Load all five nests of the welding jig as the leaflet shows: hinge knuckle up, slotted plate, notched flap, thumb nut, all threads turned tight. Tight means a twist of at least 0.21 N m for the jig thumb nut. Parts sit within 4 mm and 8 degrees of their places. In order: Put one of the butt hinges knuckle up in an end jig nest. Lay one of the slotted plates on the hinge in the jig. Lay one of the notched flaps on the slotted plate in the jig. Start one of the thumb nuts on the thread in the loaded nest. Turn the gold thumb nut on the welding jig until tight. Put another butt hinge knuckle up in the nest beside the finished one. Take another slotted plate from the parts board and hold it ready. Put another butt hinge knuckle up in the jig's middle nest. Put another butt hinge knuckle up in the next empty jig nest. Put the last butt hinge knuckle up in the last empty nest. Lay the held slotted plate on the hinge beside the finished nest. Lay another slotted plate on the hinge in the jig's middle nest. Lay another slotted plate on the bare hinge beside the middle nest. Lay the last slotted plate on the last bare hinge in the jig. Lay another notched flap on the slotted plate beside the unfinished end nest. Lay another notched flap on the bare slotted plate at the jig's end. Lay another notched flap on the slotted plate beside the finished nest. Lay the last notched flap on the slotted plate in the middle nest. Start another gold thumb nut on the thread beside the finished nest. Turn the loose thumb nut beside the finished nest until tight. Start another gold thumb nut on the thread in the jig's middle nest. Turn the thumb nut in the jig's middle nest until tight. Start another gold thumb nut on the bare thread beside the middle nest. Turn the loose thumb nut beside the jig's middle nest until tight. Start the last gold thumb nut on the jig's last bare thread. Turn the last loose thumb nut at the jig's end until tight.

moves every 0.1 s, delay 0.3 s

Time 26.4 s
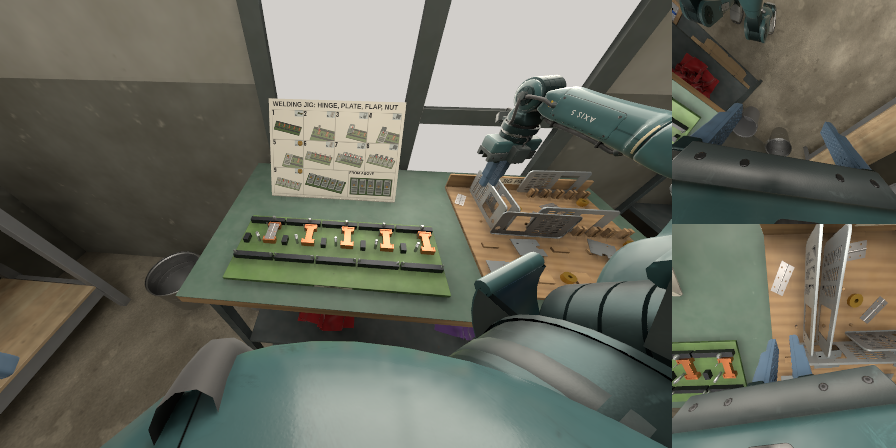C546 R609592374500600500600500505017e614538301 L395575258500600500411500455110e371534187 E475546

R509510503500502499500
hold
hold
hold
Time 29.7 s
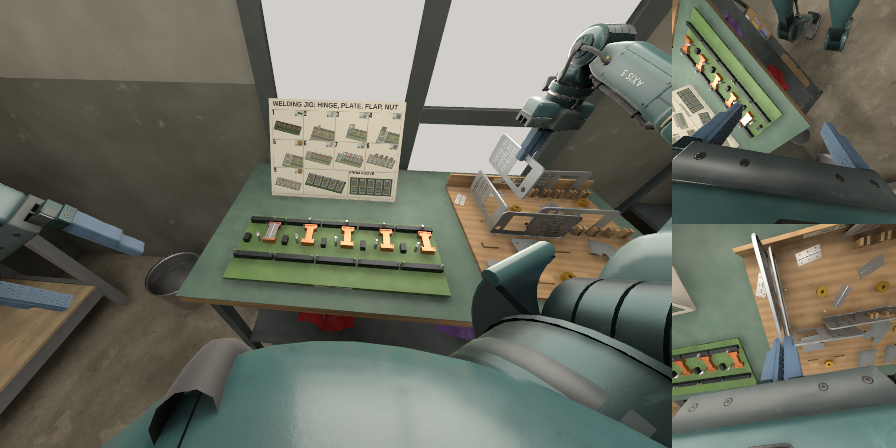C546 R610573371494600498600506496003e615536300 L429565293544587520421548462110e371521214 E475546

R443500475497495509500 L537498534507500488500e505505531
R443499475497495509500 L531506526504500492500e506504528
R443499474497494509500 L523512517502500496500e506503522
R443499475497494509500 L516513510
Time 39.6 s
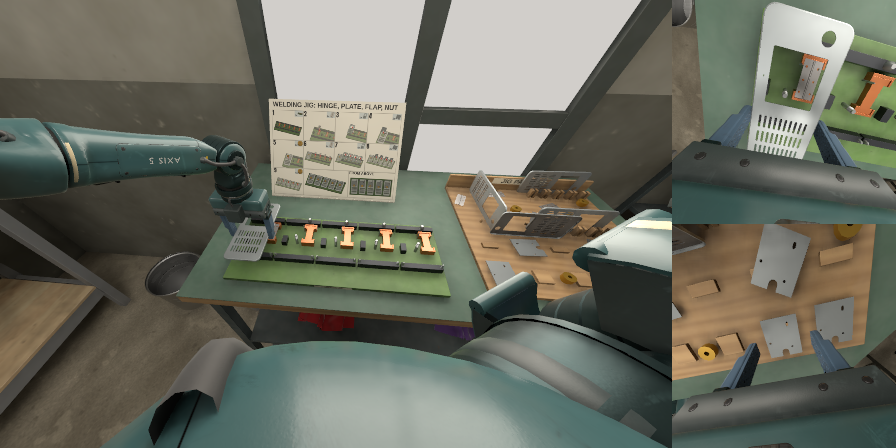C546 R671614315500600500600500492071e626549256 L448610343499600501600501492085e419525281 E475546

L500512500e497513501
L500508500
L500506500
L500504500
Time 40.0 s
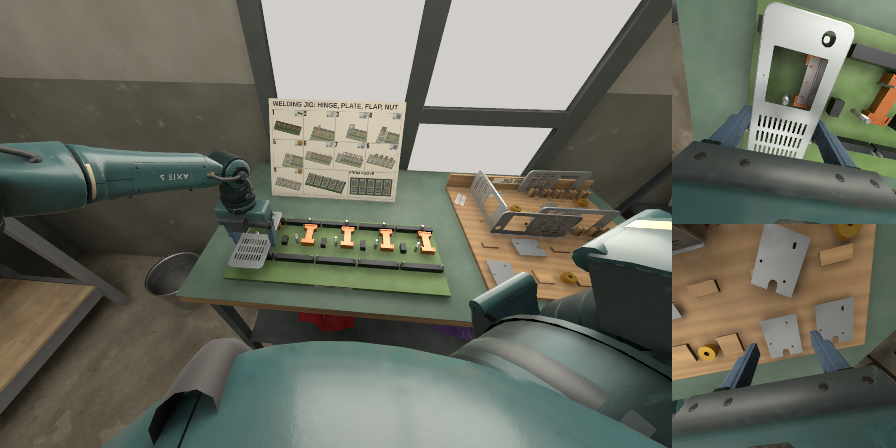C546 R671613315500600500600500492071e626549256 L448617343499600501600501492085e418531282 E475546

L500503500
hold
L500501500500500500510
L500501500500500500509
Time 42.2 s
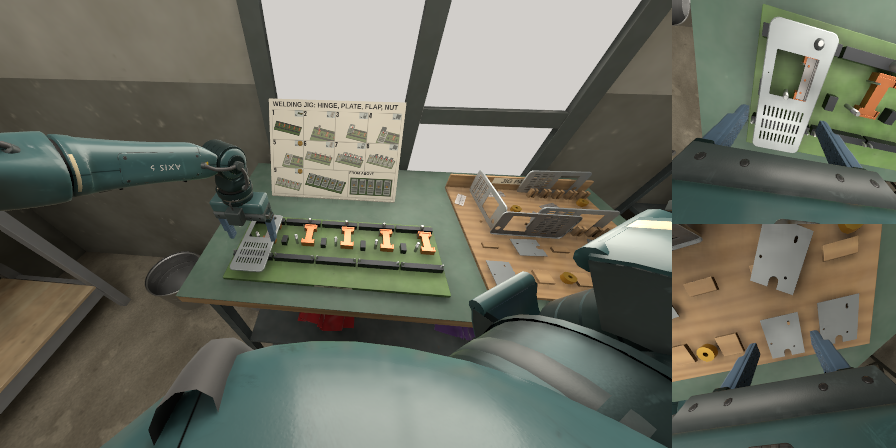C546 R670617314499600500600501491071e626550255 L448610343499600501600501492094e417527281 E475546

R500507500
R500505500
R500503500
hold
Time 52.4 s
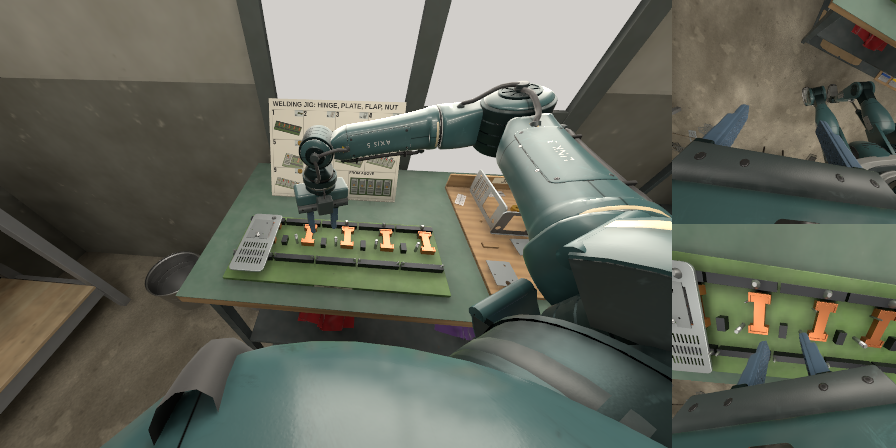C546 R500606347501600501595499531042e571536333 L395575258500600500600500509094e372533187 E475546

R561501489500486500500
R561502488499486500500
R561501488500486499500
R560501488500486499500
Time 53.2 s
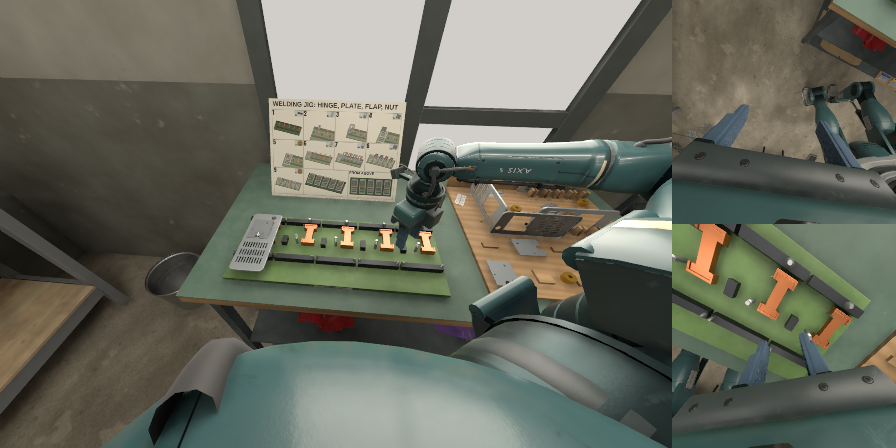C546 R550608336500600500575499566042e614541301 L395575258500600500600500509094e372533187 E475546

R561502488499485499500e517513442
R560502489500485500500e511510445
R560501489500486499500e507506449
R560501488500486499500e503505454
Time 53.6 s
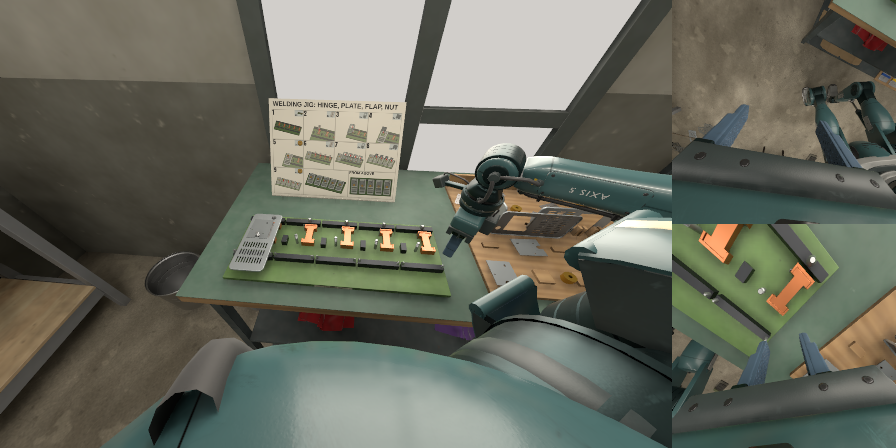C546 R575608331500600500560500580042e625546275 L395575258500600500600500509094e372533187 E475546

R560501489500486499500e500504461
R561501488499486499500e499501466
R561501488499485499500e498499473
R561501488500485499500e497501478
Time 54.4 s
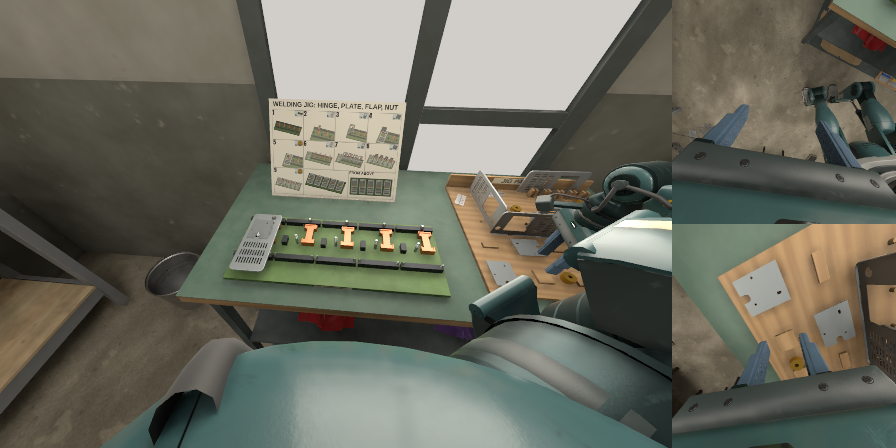C546 R626609320500600500523500597042e625548246 L395575258500600500600500508094e372533187 E475546

R509511499
R502504500500499499500
hold
hold
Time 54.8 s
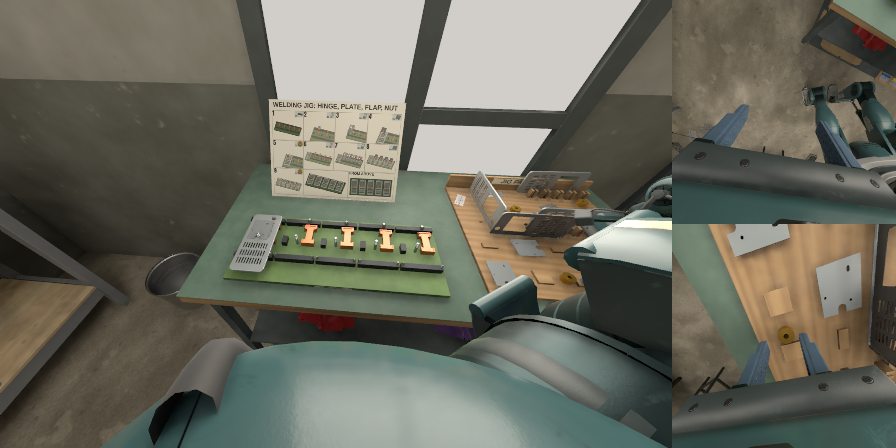C546 R638614317499600500513500599042e625549245 L395576258500600500600500508094e372533187 E475546

R500507501500499500500
R501513502500497500500
R501515502
R500513501
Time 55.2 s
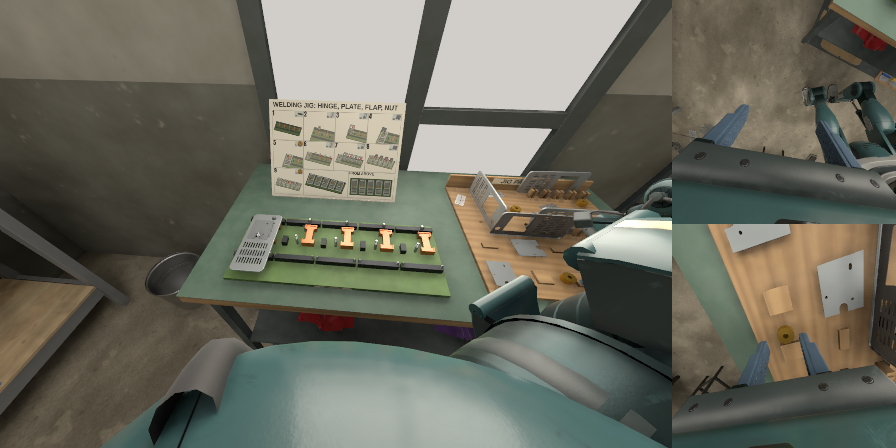C546 R638615317500600500512500599042e625549245 L395576258500600500600500509094e372533187 E475546

R500510500e500505502
R500508500
R500505500
R500503500
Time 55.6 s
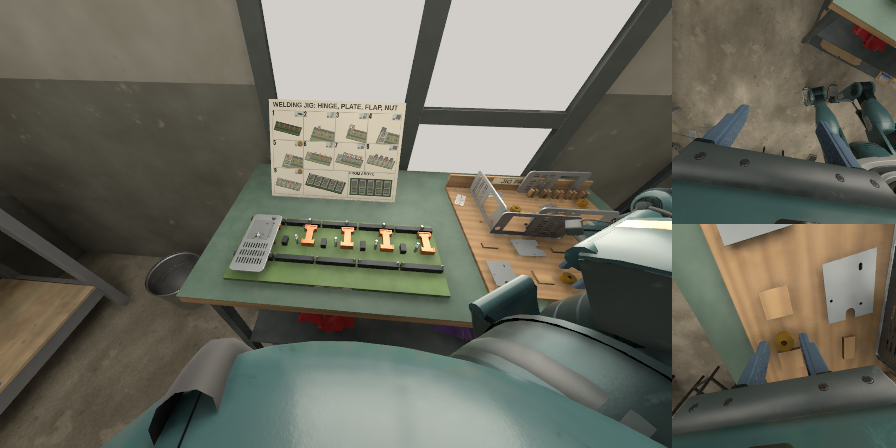C546 R638620318500600500510500599042e625550246 L395576258500600500600500508094e372533187 E475546

hold
hold
R500500500500500501471
hold
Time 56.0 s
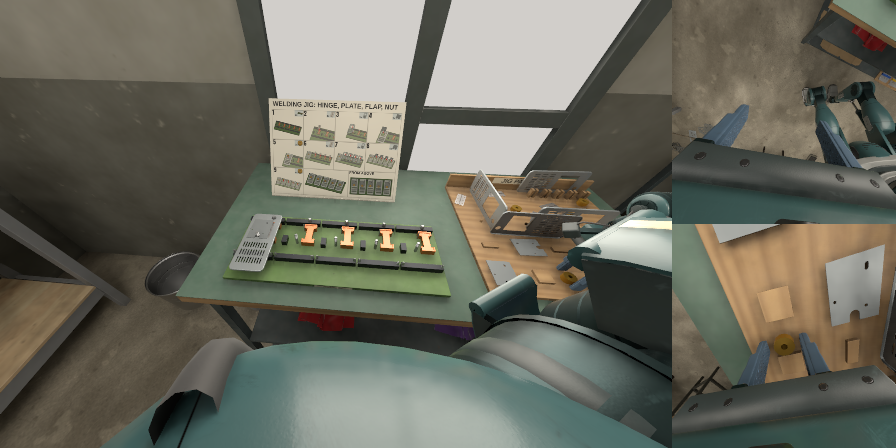C546 R638621318500600500510500599042e625550246 L395575258500600500600500509094e372533187 E475546

R500500500500500500500
hold
hold
hold
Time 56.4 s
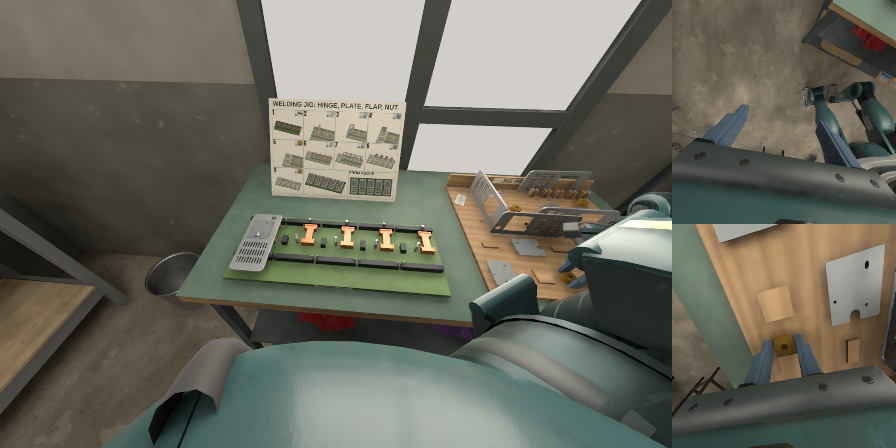C546 R638621318500600500510500599027e625550246 L395575258500600500600500508094e372533187 E475546

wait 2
R500487500
R497474500500499500500
R484466502500494500500e500494497
R468468505500488500500e500497499
R453480508499483500500e501498505
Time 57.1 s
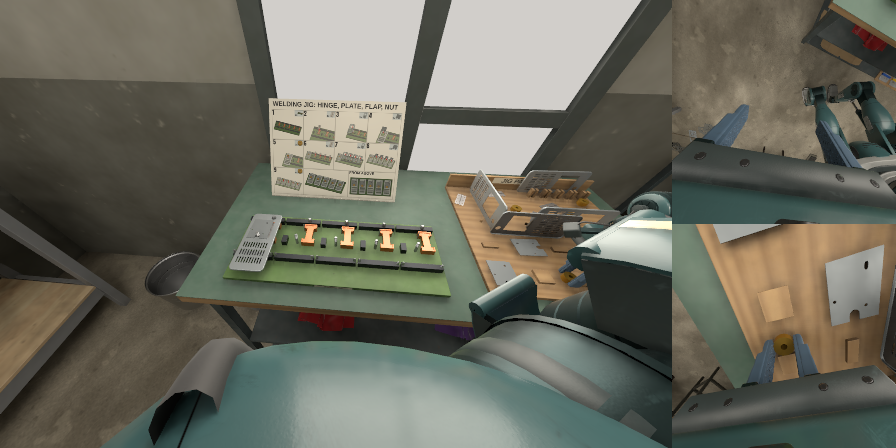C546 R638618318500600500510500600026e625548245 L395575258500600500600500508094e371533187 E475546

R443492510499479500500e502498513
R439499510500477500500e502497519
R438500510500477501500e503497522
R438499510500477501500e503498527
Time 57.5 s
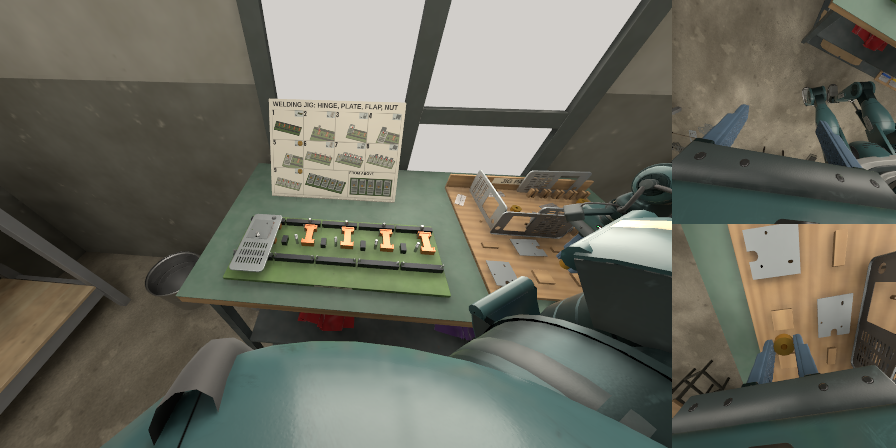C546 R623608320500600500491500600026e626548247 L395576258500600500600500509094e372533187 E475546

R438499510500477501500e501499535
R439498510500477501500e499496541
R439499509499477501500e497496546
R439499509500477501500
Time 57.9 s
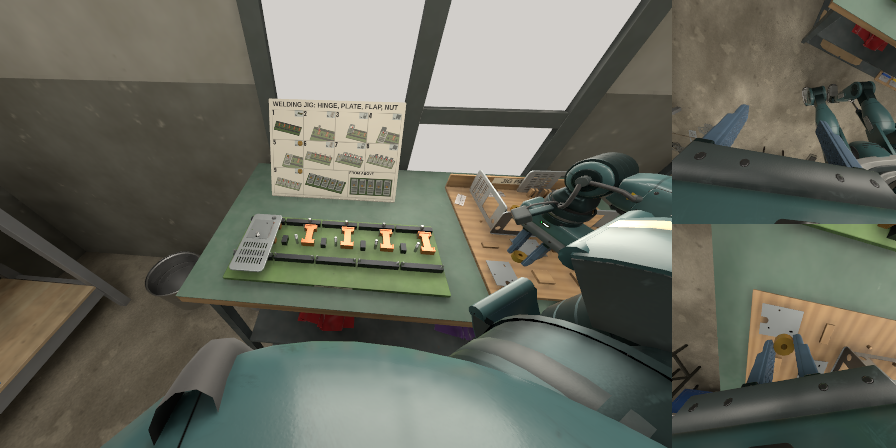C546 R598607325501600500458500591026e627546259 L395575258500600500600500508094e372533187 E475546

R438499510500477501500
R438499509500477500500
R439499509500477500500
R439499510500477501500
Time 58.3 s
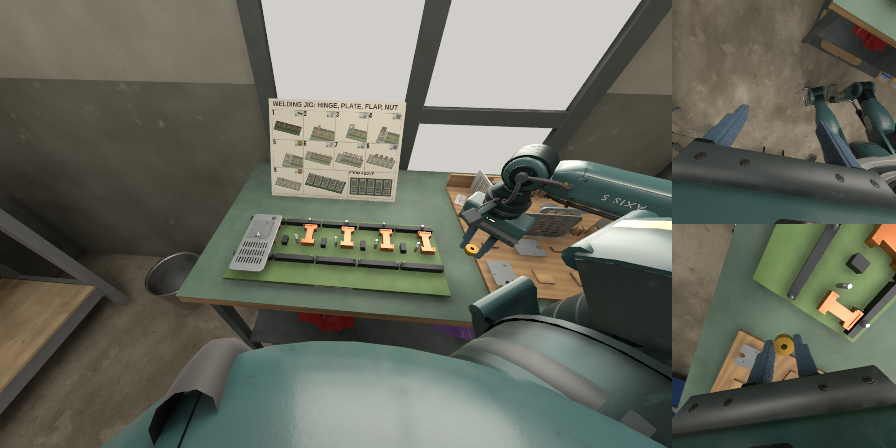C546 R572606329500600500431500572026e624544280 L395575258500600500600500508094e372533187 E475546

R439499510500478501500
R439499510500477501500e457492553
R439498510500477501500e453491549
R439498510500477500500e448492545
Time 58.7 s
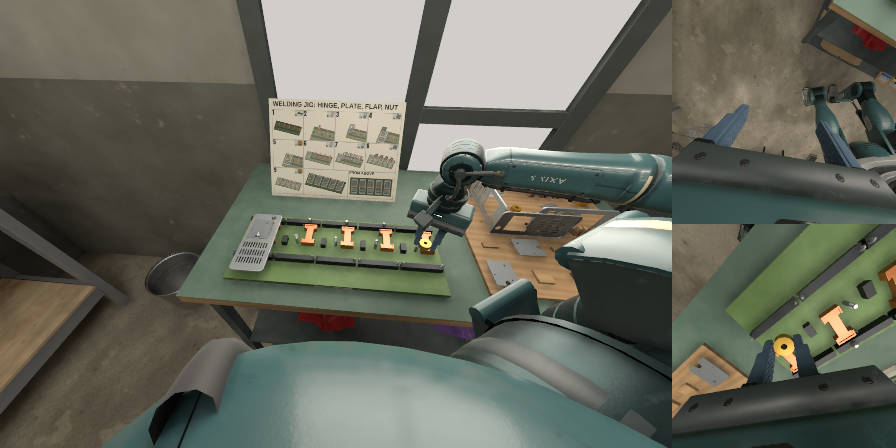C546 R547606334500600500411500545026e611541305 L395575258500600500600500508094e372533187 E475546

R439499509500477500500e446494539
R439499509500477501500
R440499510500477501500
R440499510501477501500
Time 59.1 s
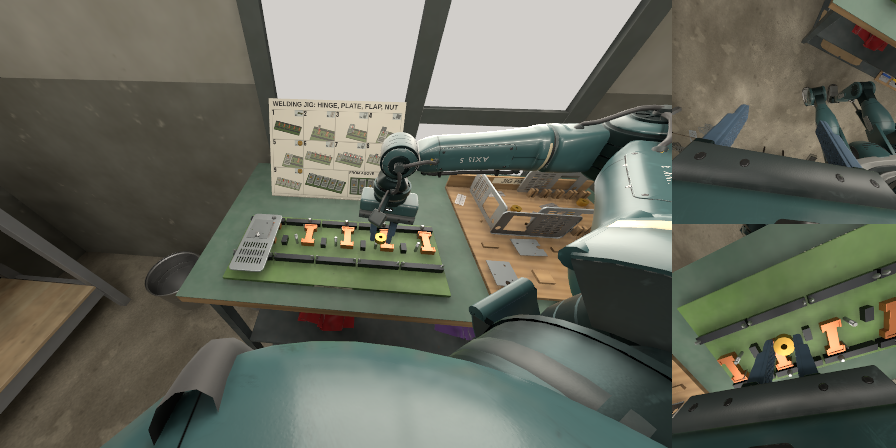C546 R521606338501600499401501513026e589538325 L395575258500600500600500508094e372533187 E475546

R439499510501477501500
R439499510501477500500
R439499510500477500500
R439498510500478501500
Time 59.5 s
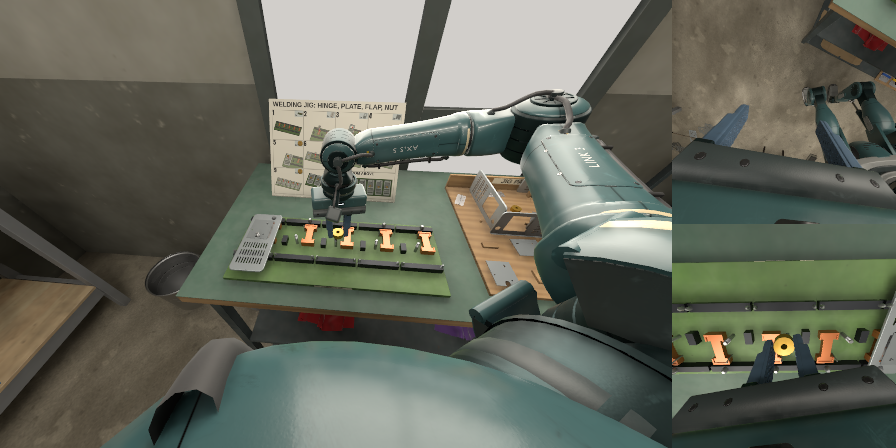C546 R496605343500600500402500480026e565538334 L395575258500600500600500508094e372533187 E475546

R439498511501478501500
R439499511501477501500
R442501510501478500500
R458506508501484500500
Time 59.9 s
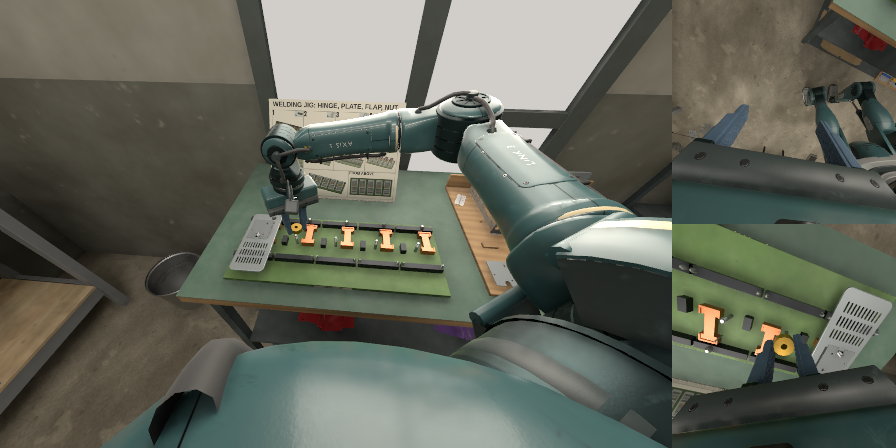C546 R470605347500600499414500449026e539540335 L395575258500600500600500508094e372533187 E475546

R477511505501491501500
R492510504501496501500
hold
hold
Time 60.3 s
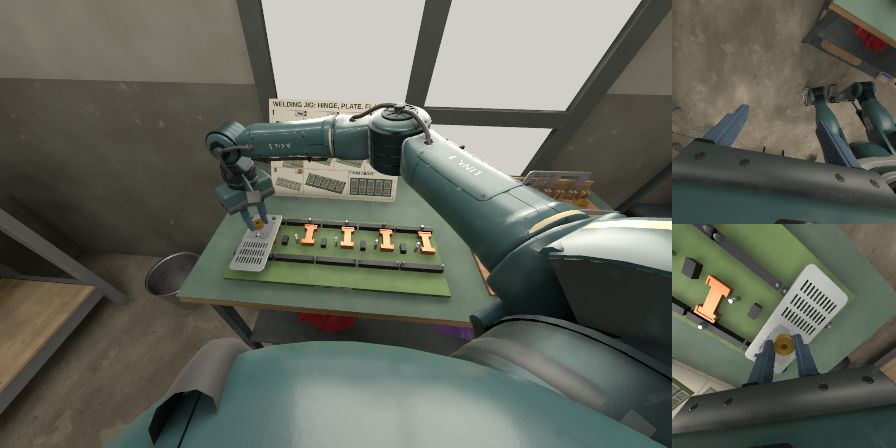C546 R450606351501600499431500428026e520543330 L395576258500600500600500508094e372533187 E475546

hold
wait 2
R500499501
hold
hold
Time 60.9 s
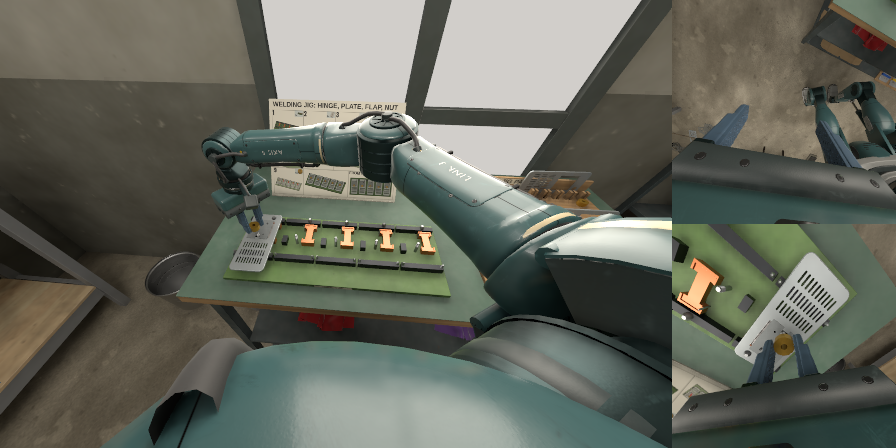C546 R448608351500600500432500427026e519544330 L395575258500600500600500508094e372533187 E475546

hold
R501505500
R501510501
R501510501
R500507500
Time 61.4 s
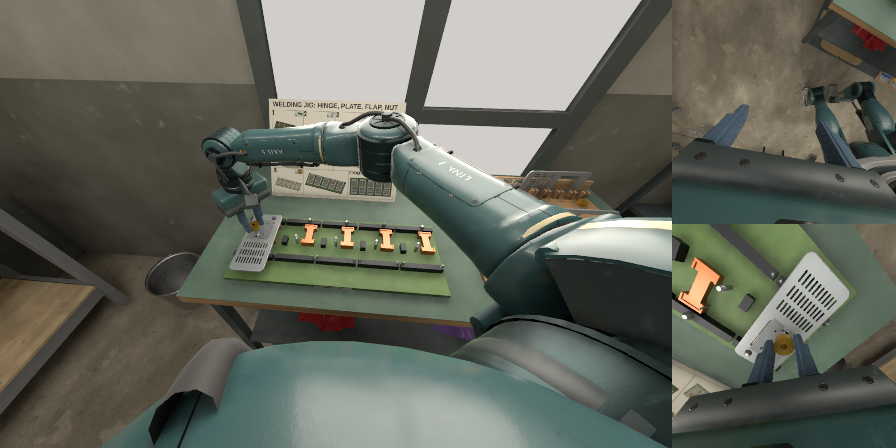C546 R448609352500600500432500427026e519544330 L395575258500600500600500509094e372533187 E475546

R500505500
R500505500
R500505500
R500505500
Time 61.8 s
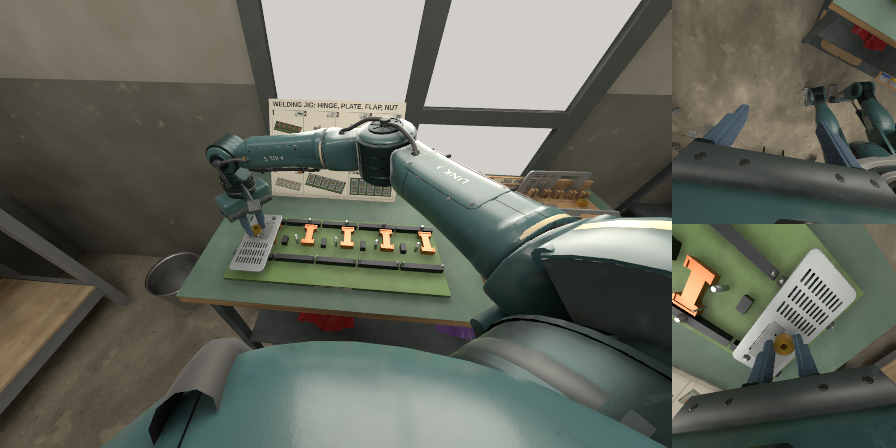C546 R449612352500600500432500427026e519546330 L395575258500600500600500509094e372533187 E475546

hold
R500501500
hold
hold
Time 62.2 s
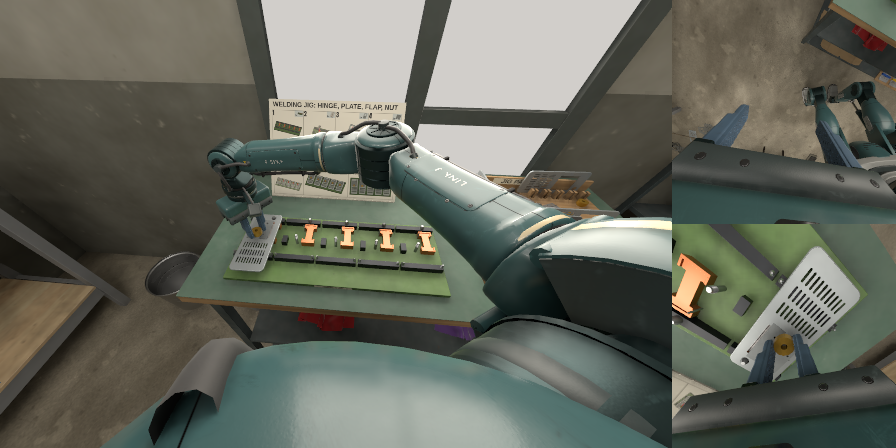C546 R448614352500600500432500426026e518547330 L395575258500600500600500509094e372533187 E475546

R500501501500524500500
R500501501500548500500
R500501500500558500500e498496500
R500501500500559500500
R500501500500559500500
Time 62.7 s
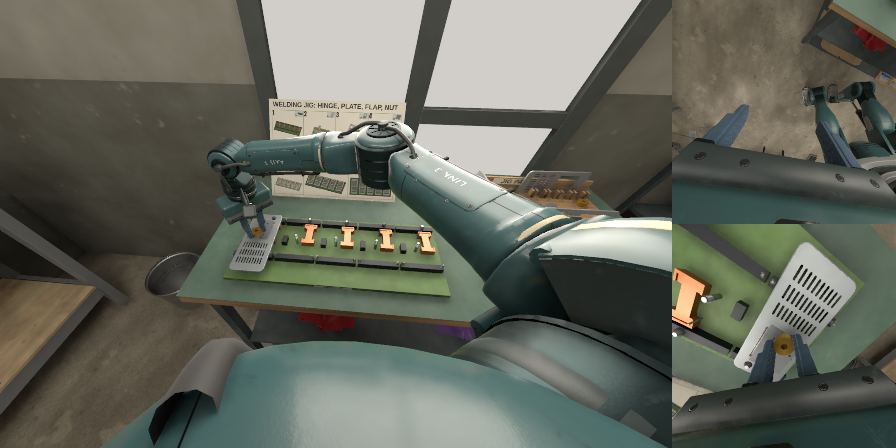C546 R448614352500600500412500452025e518547330 L395575258500600500600500508094e372533187 E475546

R500501500500559500500
R500501500500559500500
R500501500500559500500
R500501500500559500500
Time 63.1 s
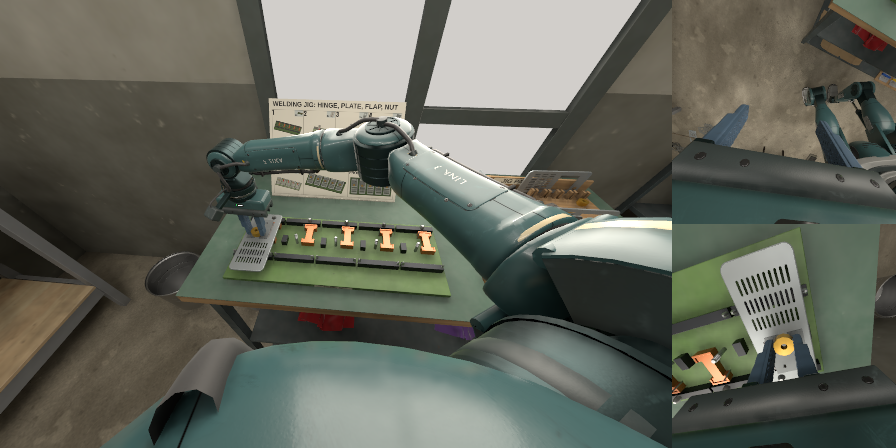C546 R448614352500600501406500534025e518545329 L395575258500600500600500509094e372533187 E475546

R500501500500559500500
R500501500500559500500
R500501500500559500500
R500501500500559500500
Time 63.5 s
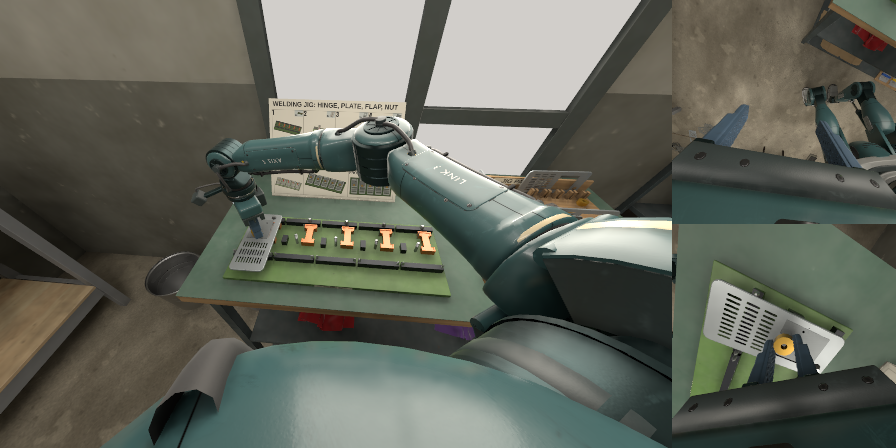C546 R448614352501600500464500593025e517545329 L395575258500600500600500509094e372533187 E475546

R500501500500559500500
R500501500500559500500e498497500
R500501500500559500500
R500501500500559500500
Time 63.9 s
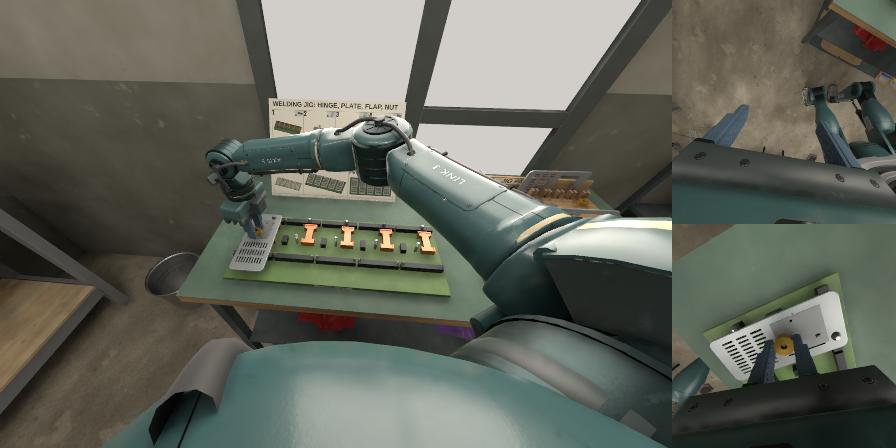C546 R448614352501600500546499589025e517545329 L395575258500600500600500508094e372533187 E475546

R501501500500559500500
R501501500500559500500
R501501500500559500500
R500501500500559500500
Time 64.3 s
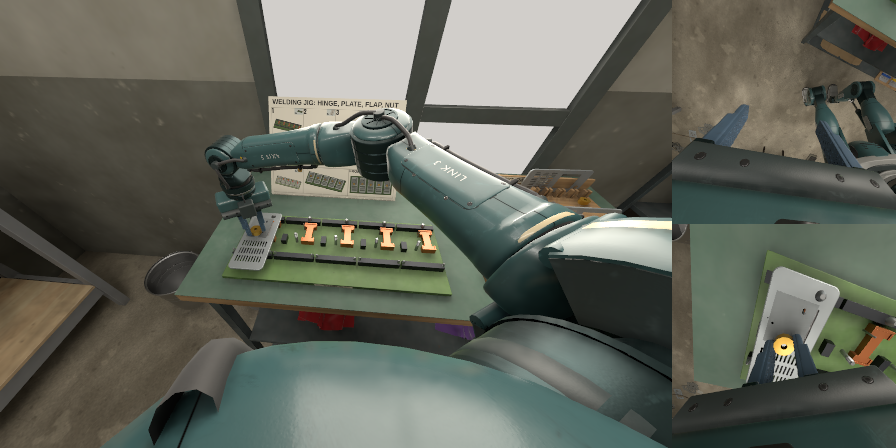C546 R448612352501600500597499524025e517542329 L395574258500600500600500509094e372532188 E475546

R500501500500559500500
R501501500500559500500
R501501500500555500500
R501501500500535500500
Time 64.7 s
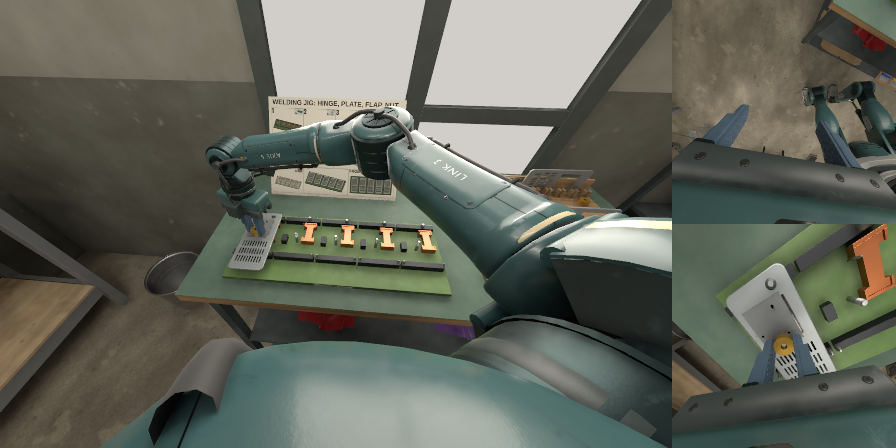C546 R448612352501600499582499442025e517541329 L395574258500600500600500508094e372532188 E475546

R501501500500514500500
hold
hold
R501502500500499500511
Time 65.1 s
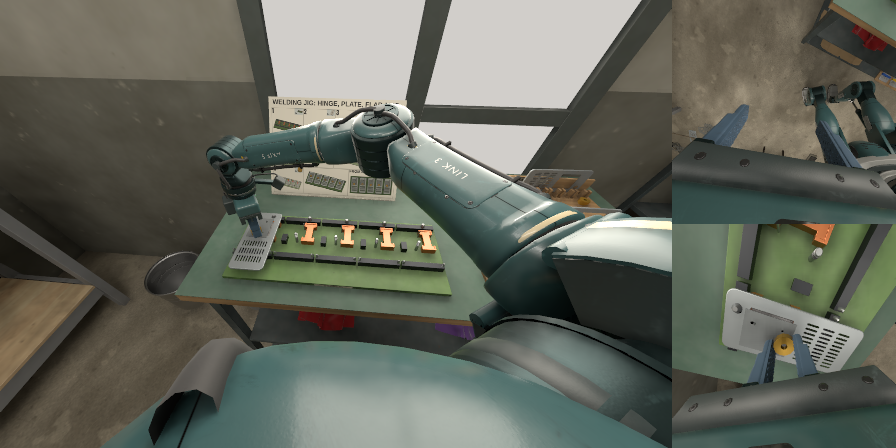C546 R448612352500600499542499409025e517541329 L395574258500600500600500508094e372532188 E475546

hold
hold
R499499500500500500500
R499499500500496500500
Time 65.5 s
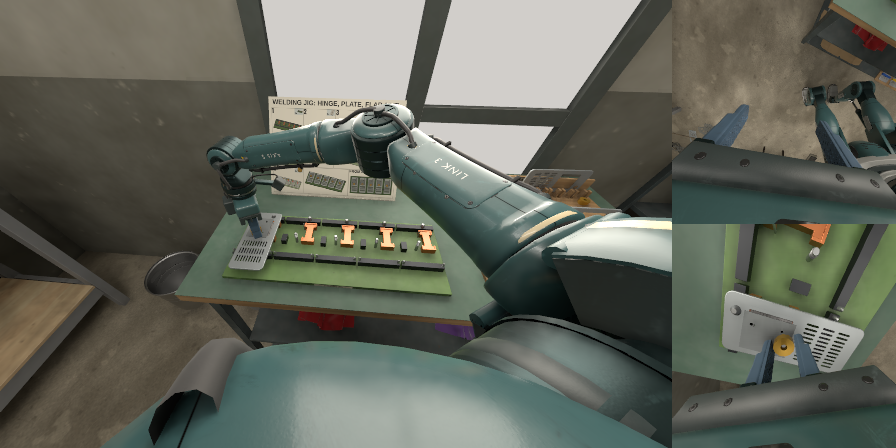C546 R449613352500600499542499409036e517541329 L395574258500600500600500508094e372532188 E475546

R499499500500476500500
R500500500500455500500
R500500500500443500500
R500500501500441500500
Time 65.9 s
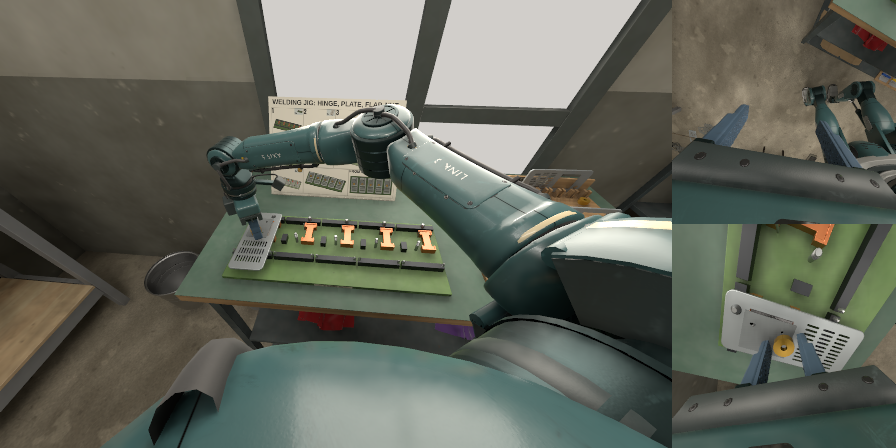C546 R448613352500600499553499415036e517541329 L395574258500600500600500509094e372532188 E475546

R500500501500441500500
R500500500500441500500
R500500500500440500500
R500500500500440501500
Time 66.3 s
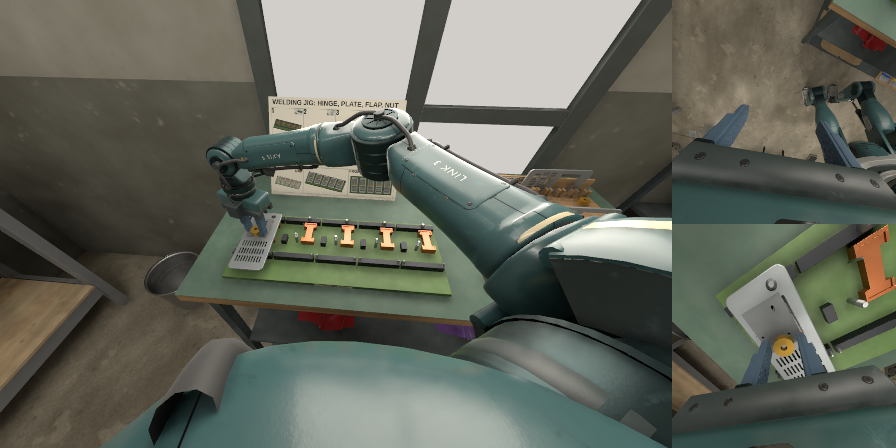C546 R448613352501600499598499482036e517543329 L395574258500600500600500508094e372532187 E475546

R500500500500441501500
R500500500500441500500
R500500500500441500500
R499500500500440500500
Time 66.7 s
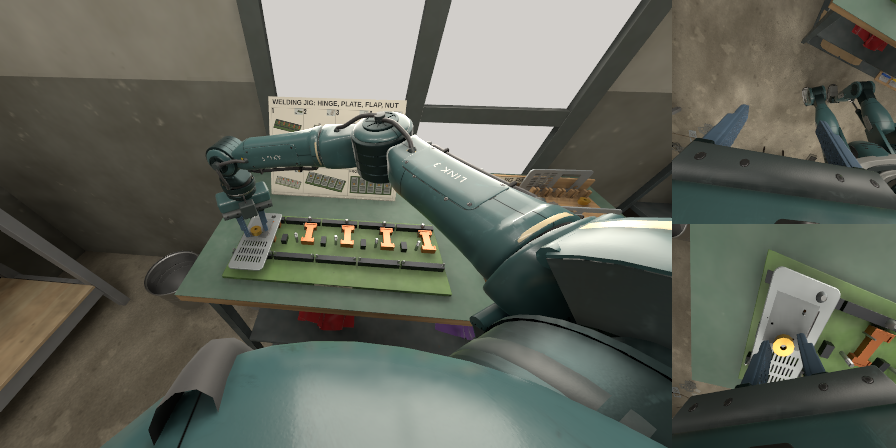C546 R448613352501600499578500563036e517544329 L395574258500600500600500508094e372532187 E475546

R500500500500440500500
R500500500500441500500
R500500500500441500500
R500500500500441500500
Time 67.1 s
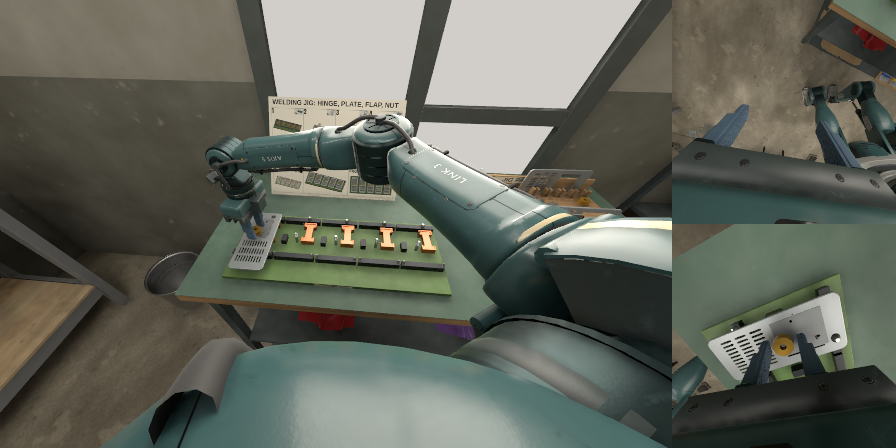C546 R448613352501600500503500600036e517544329 L395574258500600500600500508094e372532187 E475546

R500500500500441500500
R500500500499441500500
R500500500499440500500
R500500500500440500500
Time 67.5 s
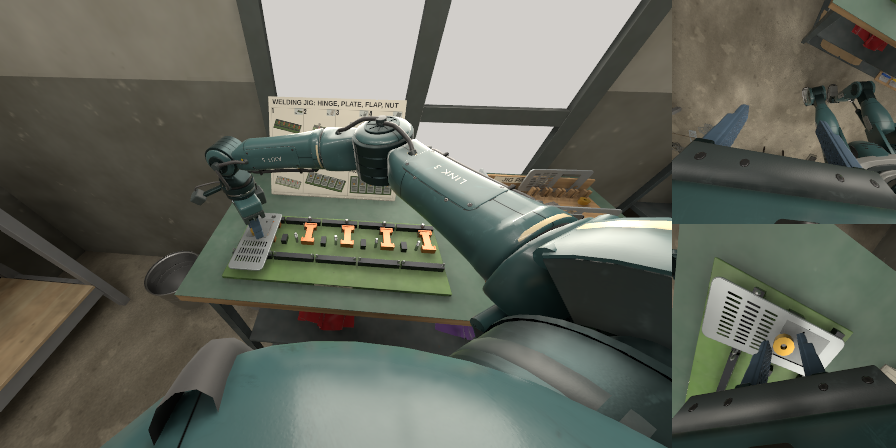C546 R448613352501600500427501568036e518545329 L395574258500600500600500508094e372532188 E475546

R500500500500441500500
R500500500500445500500
R500500500500464500500
hold
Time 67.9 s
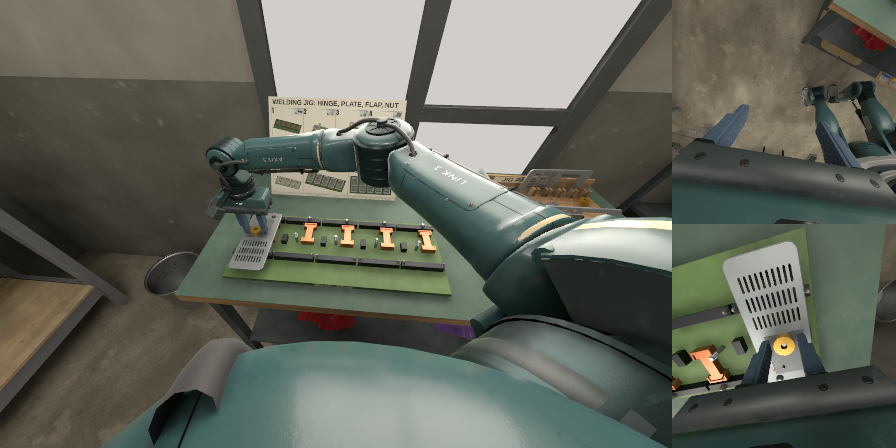C546 R448613352501600500401501489036e518546329 L395574258500600500600500508094e372532188 E475546

hold
R500500500500500500500
hold
hold
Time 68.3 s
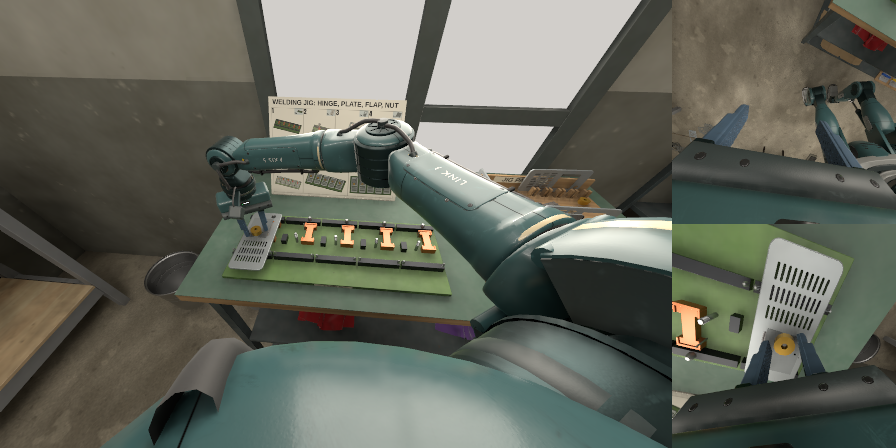C546 R448613352501600500409501458036e518546329 L395574258500600500600500508094e372532188 E475546

R500500500500500500477
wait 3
R500500500500504500500
R500500500500524500500
R500501500500546500500
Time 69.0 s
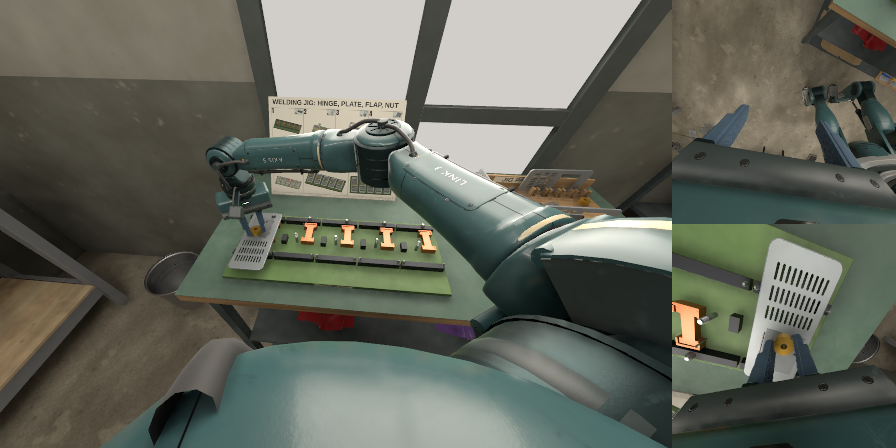C546 R448613352501600500409501458025e518546329 L395574258500600500600500508094e372532188 E475546

R500501500500557500500
R500501500500559500500e498497500
R500501500500559500500
R500501500500559500500
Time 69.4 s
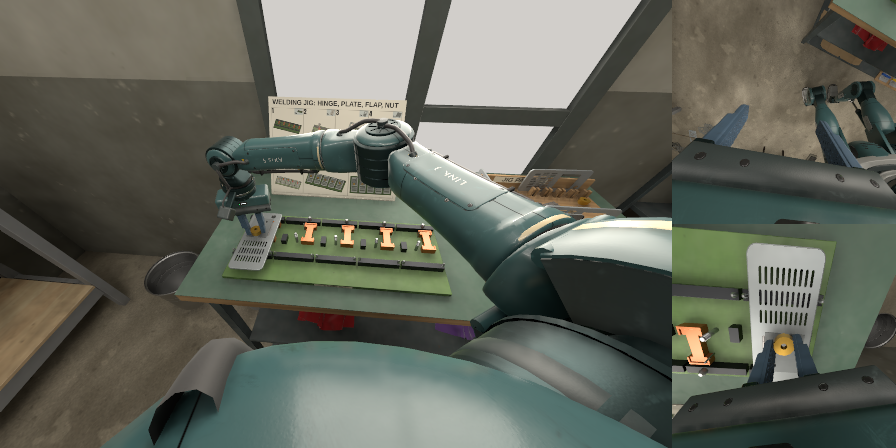C546 R448613352501600500400501500025e518546329 L395574258500600500600500508094e372533188 E475546

R500501500500560500500
R500501500500560500500
R500501500500559500500
R500501500500559500500
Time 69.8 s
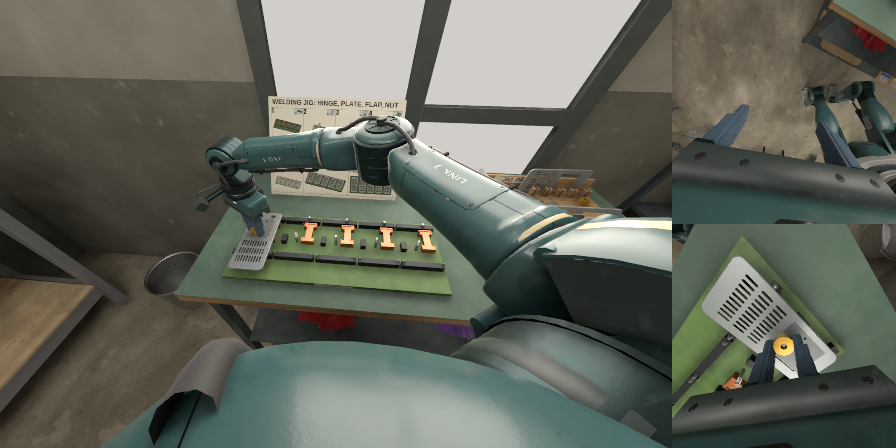C546 R448613352501600500434501576025e518545329 L395574258500600500600500508094e372532188 E475546

R500501500500560500500
R500501500500560500500
R500501500500559500500e498497500
R500501501500559500500
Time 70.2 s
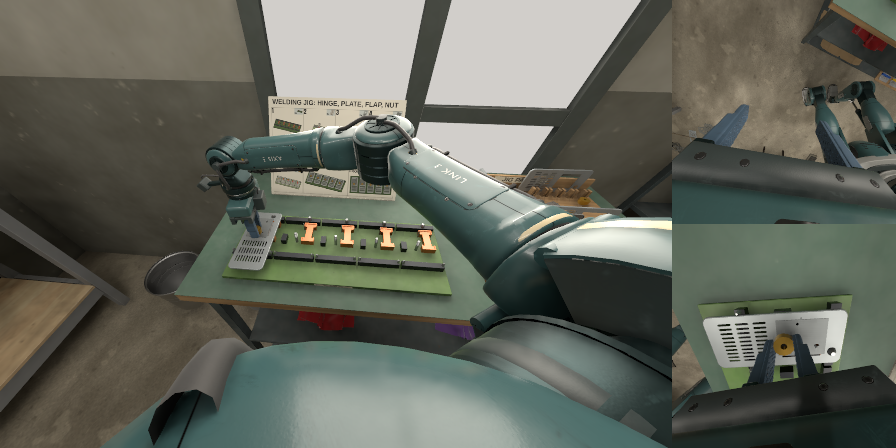C546 R448613352501600500514500599025e518544329 L395574258500600500600500508094e372532188 E475546

R500501501500560500500
R500501501500560500500
R500501501500559500500
R500501501500559500500
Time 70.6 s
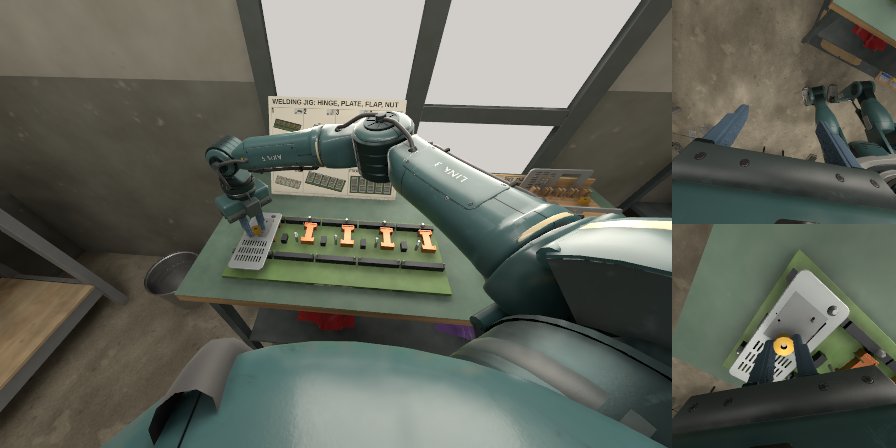C546 R448612352501600500584499554025e517543329 L395574258500600500600500508094e372532188 E475546

R500501501500560500500
R501501501500560500500
R501501501500559500500
R501501501500555500500e500495500
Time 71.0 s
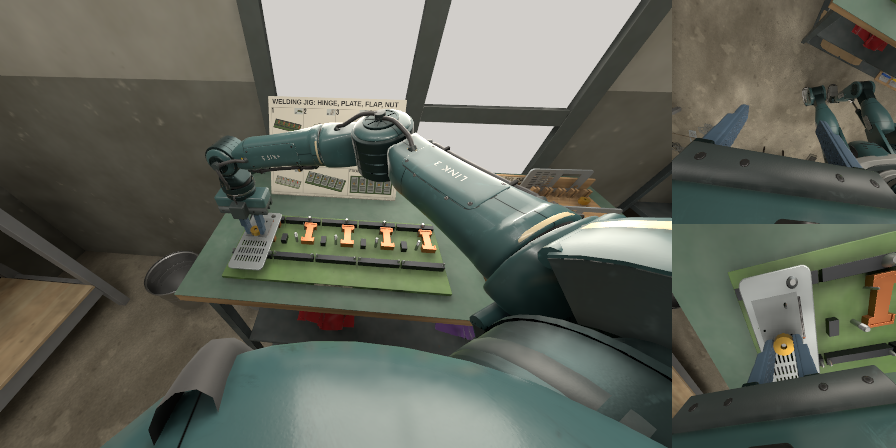C546 R448612352501600500596499472025e517542329 L395573258500600500600500508094e372532188 E475546

R501501501500536500500
hold
R501501500500503500500
hold
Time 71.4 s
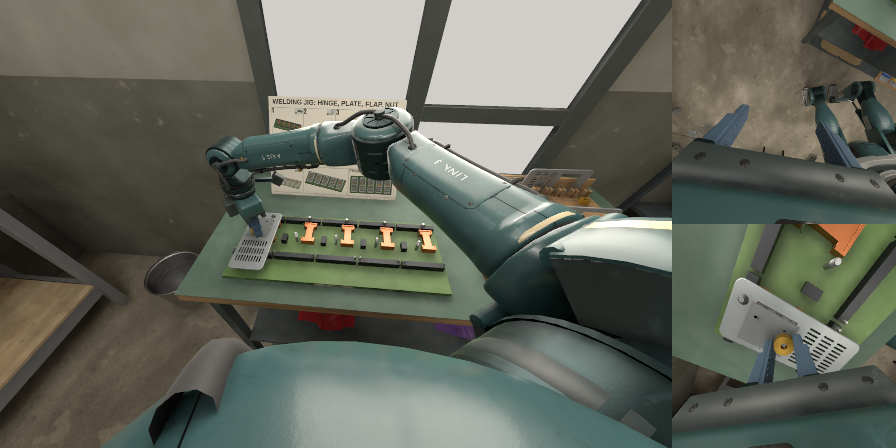C546 R448613352500600500547500412025e517541329 L395574258500600500600500508094e372532188 E475546

hold
R501501501500499500511
hold
hold
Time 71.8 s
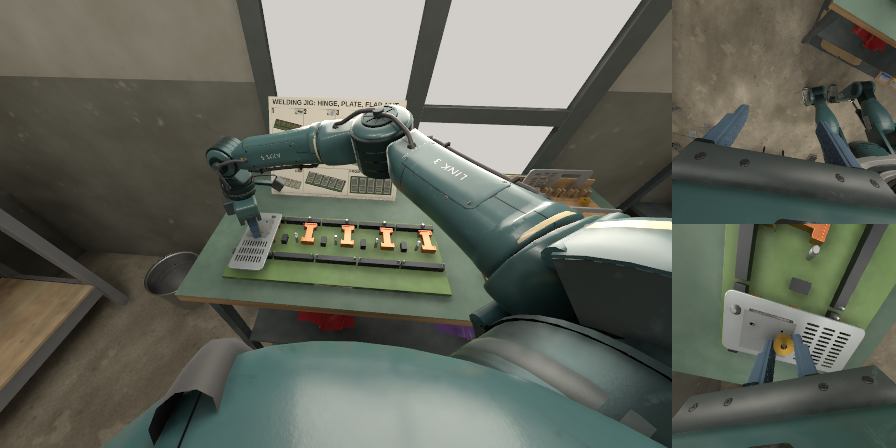C546 R448613352500600500541500409025e517541329 L395574258500600500600500508094e372532188 E475546

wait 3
R500500500
hold
R499499499500496500500
R500500500500476500500
